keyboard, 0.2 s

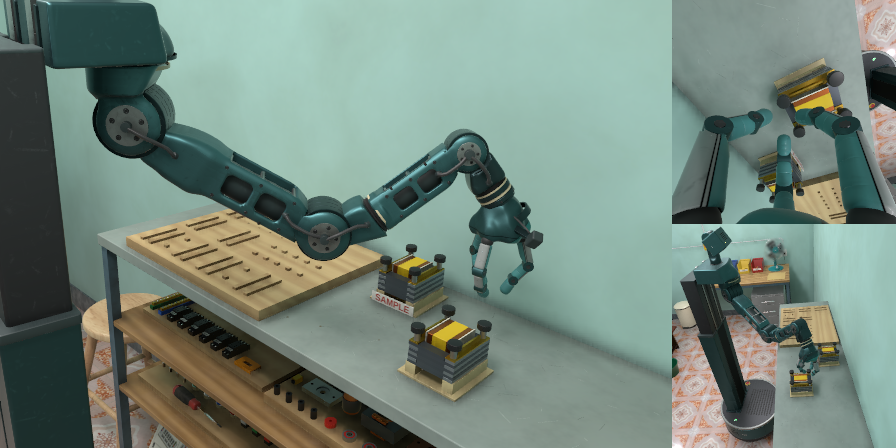R 291 486 998, 0 100 0, -99 0 15, 32, tips 0 -25 152, 21 12 152, -21 12 153. Base. Camera 665, 2 36 93, 100 -5 0

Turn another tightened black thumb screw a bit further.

> f18
